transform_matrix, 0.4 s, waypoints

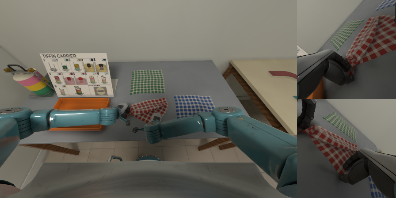R 350 -39 15, 0 -1 -100, 95 -31 1, 23, tips 15 28 125, 21 65 126, 4 66 126. L 417 148 16, 0 -1 -100, -99 14 0, 23, tips 15 -28 125, 21 -65 126, 4 -66 125. Base. Head 0 55. Camera 127 0 611, 57 0 -82, 0 -100 0
right matrix: 0.310 0.951 0.005 0.350 0.951 -0.310 -0.006 -0.039 -0.004 0.006 -1.000 0.015; gripper: 0.023; thumb: 0.015 0.028 0.125; index: 0.021 0.065 0.126; middle: 0.004 0.066 0.126
left matrix: -0.137 -0.991 0.000 0.417 -0.990 0.137 -0.006 0.148 0.005 -0.001 -1.000 0.016; gripper: 0.023; thumb: 0.015 -0.028 0.125; index: 0.021 -0.065 0.126; middle: 0.004 -0.066 0.125
base: 0.000 0.000 0.000
head: 0.001 0.961

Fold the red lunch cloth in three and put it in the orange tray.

right matrix: 0.310 0.951 0.005 0.350 0.951 -0.310 -0.005 -0.039 -0.004 0.006 -1.000 0.012; gripper: 0.019; thumb: 0.015 0.031 0.124; index: 0.021 0.063 0.125; middle: 0.004 0.064 0.125
left matrix: -0.137 -0.991 -0.001 0.416 -0.991 0.137 -0.005 0.149 0.005 0.000 -1.000 0.013; gripper: 0.019; thumb: 0.015 -0.032 0.124; index: 0.021 -0.063 0.125; middle: 0.004 -0.065 0.126
head: 0.001 0.960
